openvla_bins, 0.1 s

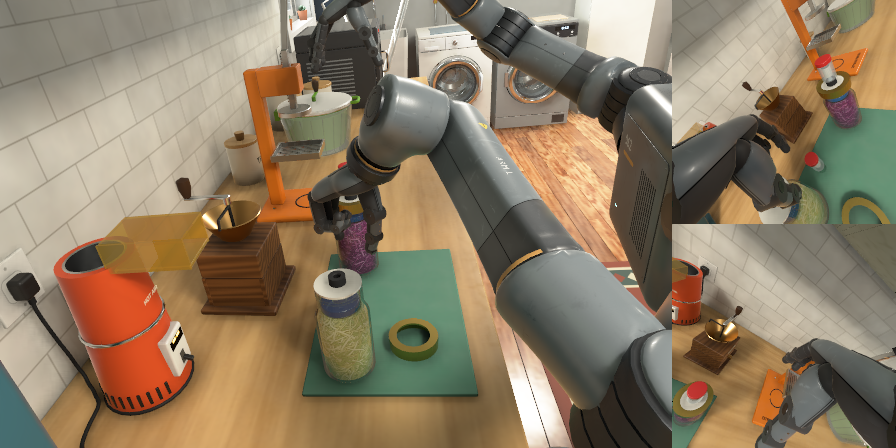R 19 -298 850, 13 86 49, -95 -3 31, 96, tips 17 -13 122, 29 106 124, 6 107 125, -18 107 121. L 22 21 661, 12 87 48, 79 21 -58, 29, tips 17 -15 123, 26 -77 125, 6 -44 73, -13 -40 65. Camera 542, -12 -87 -48

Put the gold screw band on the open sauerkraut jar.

128 128 128 128 128 128 255 128 128 128 128 128 128 128 128 128 128 128 128 140 137 134 131 147 139 74 128 127 128 128 128 128 128 128 128 128 128 128
